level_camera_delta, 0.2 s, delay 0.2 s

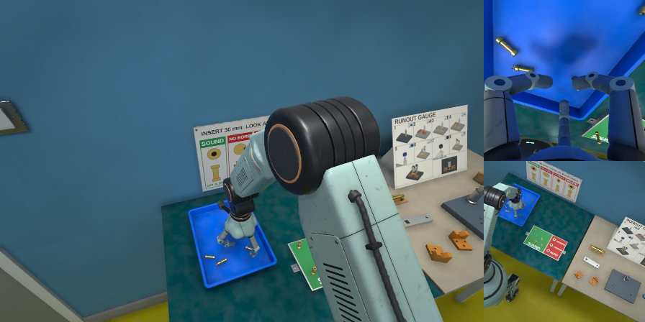R -3 686 427, 0 100 0, 97 0 24, 45, tips 0 -27 133, 19 10 133, -38 22 147. Base. Camera 732, 0 63 78, 100 0 0

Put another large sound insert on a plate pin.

R509496489500529500494t500506500i498499500m501500500
